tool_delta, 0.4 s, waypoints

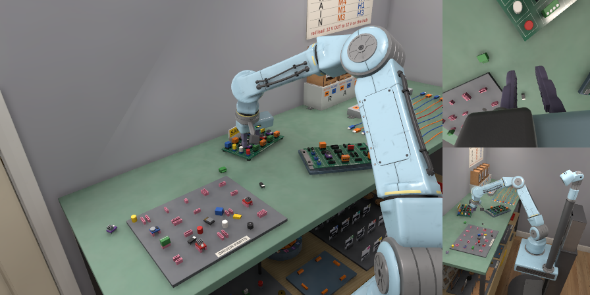R 35 487 934, -7 98 21, 93 -1 36, 27. Base. Camera 577, -4 47 88, 100 8 0

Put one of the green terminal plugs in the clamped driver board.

R509416530501477486500 B500500500
